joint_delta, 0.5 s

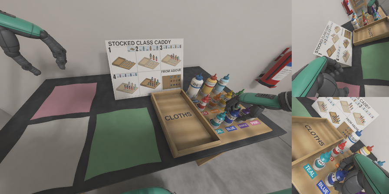R joints 118 123 -99 128 98 -61 -20, 367 -423 75, 3 2 -100, 92 39 4, 24, tips 15 27 125, 21 68 126, 4 65 125, -13 61 122, -27 63 109. L joints 79 53 -24 107 94 -101 -7, 480 218 260, 1 0 -100, -58 82 0, 42, tips 15 -18 125, 22 -75 126, 4 -75 125, -12 -75 122, -28 -78 109. Torso joints 173. Base. Head -9 31. Camera 183 -14 399, 71 -13 -69, -15 -99 3

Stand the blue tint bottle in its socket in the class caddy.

R498501497500498505499503t500499500i500502500m500502500r500502500l500502500 Lt500500500i500500500m500500500r500500500l500500500 B500500500
